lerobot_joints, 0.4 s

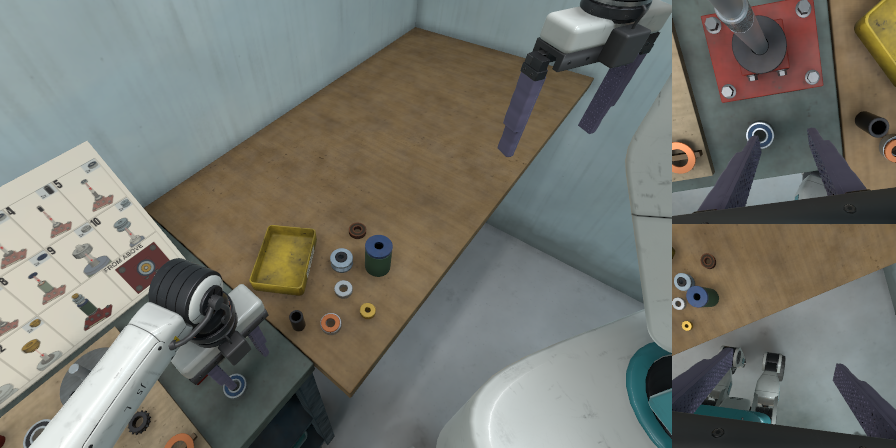R joints 151 27 -122 87 -39 97 -133, 410 -161 317, 0 0 -100, 0 -100 0, 128. L joints 123 84 -119 126 -85 91 -109, 339 364 49, 0 0 -100, 49 -87 0, 60. Torso joints 307. Base. Camera 95 249 658, 61 -16 -78, -31 -95 -6
{"right_j1.pos": 150.9, "right_j2.pos": 27.2, "right_j3.pos": -122.5, "right_j4.pos": 86.7, "right_j5.pos": -39.0, "right_j6.pos": 96.9, "right_j7.pos": -133.3, "right_grip.pos": 100, "left_j1.pos": 122.8, "left_j2.pos": 83.5, "left_j3.pos": -119.2, "left_j4.pos": 125.7, "left_j5.pos": -85.2, "left_j6.pos": 90.7, "left_j7.pos": -109.0, "left_grip.pos": 47, "t1.pos": 306.8, "forward.pos": 0.0, "left.pos": 0.0, "turn_left.pos": 0.0}

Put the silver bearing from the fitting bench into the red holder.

{"right_j1.pos": 150.9, "right_j2.pos": 27.2, "right_j3.pos": -122.5, "right_j4.pos": 86.6, "right_j5.pos": -39.0, "right_j6.pos": 96.9, "right_j7.pos": -133.3, "right_grip.pos": 100, "left_j1.pos": 122.0, "left_j2.pos": 89.8, "left_j3.pos": -118.8, "left_j4.pos": 125.8, "left_j5.pos": -88.1, "left_j6.pos": 92.4, "left_j7.pos": -114.3, "left_grip.pos": 47, "t1.pos": 306.8, "forward.pos": -0.1, "left.pos": 0.0, "turn_left.pos": 0.0}
